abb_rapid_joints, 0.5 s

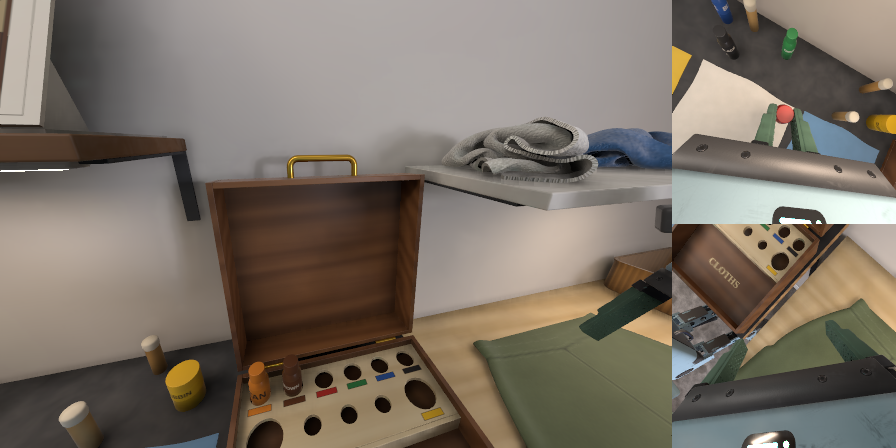R joints 55 88 18 129 123 -95 -13, 350 -336 179, 21 40 -89, 88 -47 -1, 110. L joints 137 93 -71 137 -93 99 -118, 392 428 146, 47 17 -87, 36 -93 1, 21. Torso joints 303. Base. Head -9 20. Camera 238 -14 395, 93 -14 -34, -15 -99 0
T_ROB_R: MoveAbsJ [55.3,88.2,17.6,128.6,123.0,-94.8,-13.4], vmax, fine, tool0;
T_ROB_R: g_MoveTo 110.0;
T_ROB_L: MoveAbsJ [137.1,92.8,-70.7,137.0,-93.4,99.2,-117.8], vmax, fine, tool0;
T_ROB_L: g_MoveTo 20.9;
Set_torso [303.1];
Set_base [0.0,0.0,0.0];
Set_head [-8.6,20.1];

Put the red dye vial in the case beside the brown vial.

T_ROB_R: MoveAbsJ [55.4,88.1,17.6,128.8,123.1,-94.9,-13.3], vmax, fine, tool0;
T_ROB_L: MoveAbsJ [141.0,80.4,-73.6,140.2,-91.6,101.5,-105.8], vmax, fine, tool0;
T_ROB_L: g_MoveTo 16.1;
